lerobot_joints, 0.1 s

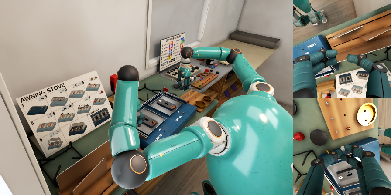R joints 124 67 -77 100 -74 94 66, 512 -166 132, -5 0 -100, -99 9 5, 0, tips 0 -7 144, 12 13 147, -12 -1 143. L joints 148 120 -87 125 -63 110 116, 331 391 224, 0 0 -100, 25 97 0, 20, tips 0 19 129, 12 -18 131, -12 -18 131. Torso joints 347. Base. Camera -137 725 752, 62 -56 -55, -64 -76 5
{"right_j1.pos": 123.8, "right_j2.pos": 67.2, "right_j3.pos": -77.4, "right_j4.pos": 100.1, "right_j5.pos": -73.7, "right_j6.pos": 93.9, "right_j7.pos": 66.4, "right_grip.pos": 0, "right_thumb_x.pos": 0.0, "right_thumb_y.pos": -6.8, "right_thumb_z.pos": 144.3, "right_index_x.pos": 11.5, "right_index_y.pos": 12.8, "right_index_z.pos": 147.4, "right_middle_x.pos": -11.5, "right_middle_y.pos": -0.8, "right_middle_z.pos": 142.7, "left_j1.pos": 148.3, "left_j2.pos": 119.7, "left_j3.pos": -87.3, "left_j4.pos": 125.1, "left_j5.pos": -62.6, "left_j6.pos": 110.2, "left_j7.pos": 115.6, "left_grip.pos": 16, "left_thumb_x.pos": 0.0, "left_thumb_y.pos": 19.2, "left_thumb_z.pos": 129.3, "left_index_x.pos": 11.5, "left_index_y.pos": -18.4, "left_index_z.pos": 130.7, "left_middle_x.pos": -11.5, "left_middle_y.pos": -18.2, "left_middle_z.pos": 130.8, "t1.pos": 346.9, "forward.pos": 0.0, "left.pos": 0.0, "turn_left.pos": 0.0}

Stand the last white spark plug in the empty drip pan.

{"right_j1.pos": 126.5, "right_j2.pos": 59.1, "right_j3.pos": -79.0, "right_j4.pos": 94.9, "right_j5.pos": -72.8, "right_j6.pos": 93.2, "right_j7.pos": 68.9, "right_grip.pos": 0, "right_thumb_x.pos": 0.0, "right_thumb_y.pos": 11.3, "right_thumb_z.pos": 134.2, "right_index_x.pos": 11.5, "right_index_y.pos": -11.1, "right_index_z.pos": 136.4, "right_middle_x.pos": -11.5, "right_middle_y.pos": -8.7, "right_middle_z.pos": 138.4, "left_j1.pos": 148.4, "left_j2.pos": 119.7, "left_j3.pos": -87.2, "left_j4.pos": 125.1, "left_j5.pos": -62.5, "left_j6.pos": 110.2, "left_j7.pos": 115.5, "left_grip.pos": 16, "left_thumb_x.pos": 0.0, "left_thumb_y.pos": 19.0, "left_thumb_z.pos": 129.4, "left_index_x.pos": 11.5, "left_index_y.pos": -18.5, "left_index_z.pos": 130.6, "left_middle_x.pos": -11.5, "left_middle_y.pos": -18.7, "left_middle_z.pos": 131.2, "t1.pos": 346.7, "forward.pos": 0.0, "left.pos": 0.0, "turn_left.pos": 0.0}
